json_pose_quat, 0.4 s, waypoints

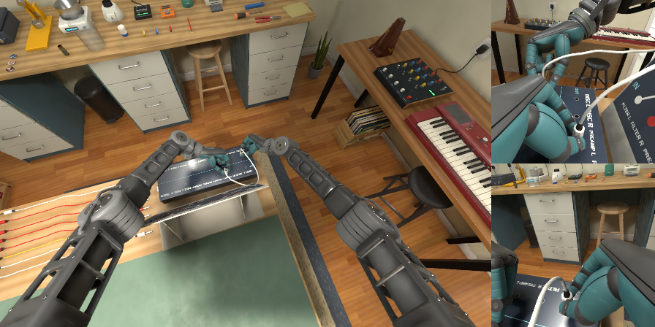R 637 11 71, -19 60 -78, 96 29 -1, 1, tips 18 35 124, 17 57 125, 7 45 62, -10 43 55. L 551 86 66, -52 -37 -77, -57 82 -2, 0, tips 17 -36 124, 16 -58 125, 7 -45 62, -10 -43 55. Base. Head 0 65. Camera 222 0 840, 42 0 -91, 0 -100 0
{"right": {"position": [0.637, 0.011, 0.071], "rotation": [0.270, -0.561, -0.758, -0.196], "gripper": 0.001, "thumb": [0.018, 0.035, 0.124], "index": [0.017, 0.057, 0.125], "middle": [0.007, 0.045, 0.062], "ring": [-0.010, 0.043, 0.055]}, "left": {"position": [0.551, 0.086, 0.066], "rotation": [0.323, 0.276, -0.899, 0.109], "gripper": 0.000, "thumb": [0.017, -0.036, 0.124], "index": [0.016, -0.058, 0.125], "middle": [0.007, -0.045, 0.062], "ring": [-0.010, -0.043, 0.055]}, "base": [0.000, 0.000, 0.000], "head": [-0.001, 1.136]}

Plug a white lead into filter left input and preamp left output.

{"right": {"position": [0.635, 0.011, 0.071], "rotation": [0.271, -0.565, -0.756, -0.188], "gripper": 0.000, "thumb": [0.019, 0.069, 0.108], "index": [0.022, 0.026, 0.108]}, "left": {"position": [0.551, 0.086, 0.068], "rotation": [0.322, 0.280, -0.899, 0.103], "thumb": [0.020, -0.069, 0.107], "index": [0.023, -0.025, 0.107], "ring": [-0.010, -0.043, 0.056]}, "head": [0.001, 1.135]}
